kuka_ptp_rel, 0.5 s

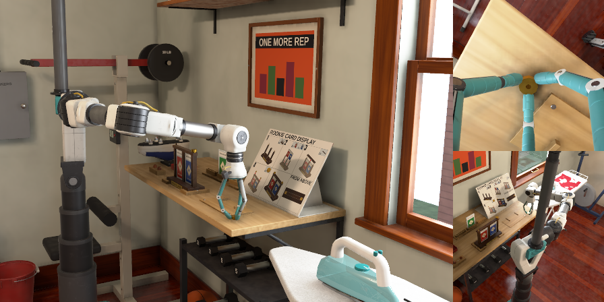R joints 97 69 -108 94 91 -78 -83, 548 -508 13, 0 0 -100, -29 96 0, 19, tips 0 -15 198, 13 7 199, -15 9 198. Torso joints 435. Base. Camera -13 -2207 590, 29 94 -19, 96 -30 1

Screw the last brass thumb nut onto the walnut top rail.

PTP_REL {A1 6.29, A2 0.39, A3 1.35, A4 8.05, A5 1.95, A6 -6.67, A7 -5.50}
GRIP(3.8)
SET_thumb({thumb_x 0.0, thumb_y 1.4, thumb_z 0.3})
SET_index({index_x -2.4, index_y -0.9, index_z -1.5})
SET_middle({middle_x 3.3, middle_y -1.8, middle_z -0.6})
